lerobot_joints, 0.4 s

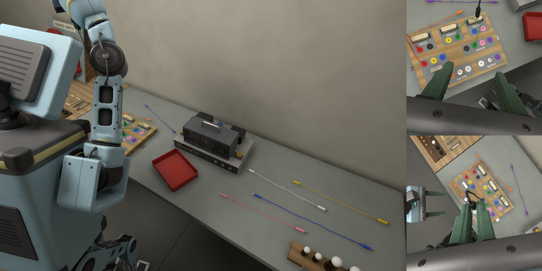R joints 153 1 -68 42 105 -107 9, 488 2 616, 32 33 -89, 72 -70 -1, 9. L joints 146 56 -94 126 111 -65 18, 410 138 358, 34 -47 -81, -82 -58 0, 60. Torso joints 457. Base. Camera -259 -631 864, 70 15 -70, 20 -98 -1
{"right_j1.pos": 153.3, "right_j2.pos": 1.2, "right_j3.pos": -68.3, "right_j4.pos": 41.6, "right_j5.pos": 104.6, "right_j6.pos": -107.2, "right_j7.pos": 8.8, "right_grip.pos": 8, "left_j1.pos": 145.9, "left_j2.pos": 56.4, "left_j3.pos": -94.1, "left_j4.pos": 125.7, "left_j5.pos": 110.5, "left_j6.pos": -65.0, "left_j7.pos": 17.7, "left_grip.pos": 55, "t1.pos": 456.6, "forward.pos": 0.0, "left.pos": 0.0, "turn_left.pos": 0.0}

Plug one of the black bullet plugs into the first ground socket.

{"right_j1.pos": 153.3, "right_j2.pos": 1.2, "right_j3.pos": -68.3, "right_j4.pos": 41.6, "right_j5.pos": 104.6, "right_j6.pos": -107.2, "right_j7.pos": 8.8, "right_grip.pos": 0, "left_j1.pos": 145.9, "left_j2.pos": 56.4, "left_j3.pos": -94.1, "left_j4.pos": 125.6, "left_j5.pos": 110.5, "left_j6.pos": -65.0, "left_j7.pos": 17.7, "left_grip.pos": 55, "t1.pos": 456.6, "forward.pos": 0.1, "left.pos": -0.3, "turn_left.pos": 0.0}
